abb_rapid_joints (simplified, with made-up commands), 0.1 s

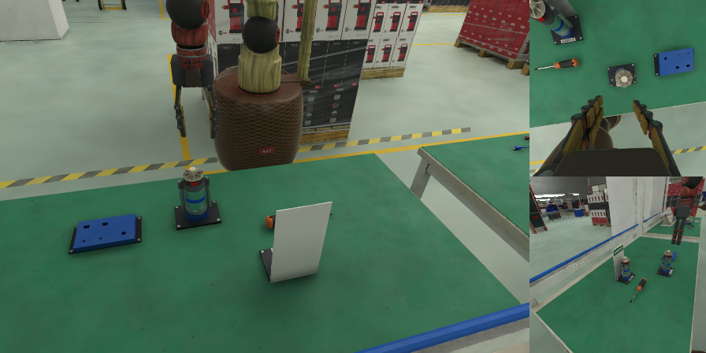R joints 30 3 26 101 0 50 -26, 468 -252 260, 0 0 -100, -6 -100 0, 60. Torso joints 245. Base. Camera 1233 -266 677, -77 20 -60, 22 98 4
MoveAbsJ [30.0,3.0,26.4,100.7,-0.1,49.6,-26.4], v10, fine, tool0;
g_MoveTo 60.3;
Set_torso [245.0];
Set_base [0.0,0.0,0.0];

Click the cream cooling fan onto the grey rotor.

Stop;
